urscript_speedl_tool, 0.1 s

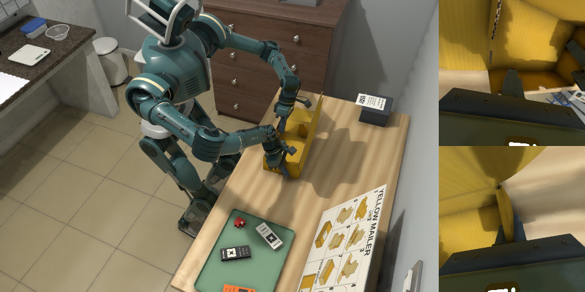R 171 1129 835, 40 90 -18, -40 0 -92, 9. L 173 1097 1031, -14 94 -31, -39 -34 -86, 0. Base. Camera 1153, -6 75 66, 100 8 0

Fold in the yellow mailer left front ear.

speedl(in_tool([0.000, 0.000, 0.000, 0.00, 0.00, 0.00]), a=5) # right
rq_move(254) # right
speedl(in_tool([0.089, -0.117, -0.052, -0.07, 0.01, 0.00]), a=5) # left
rq_move(254) # left
set_base([0.000, 0.000, 0.00])
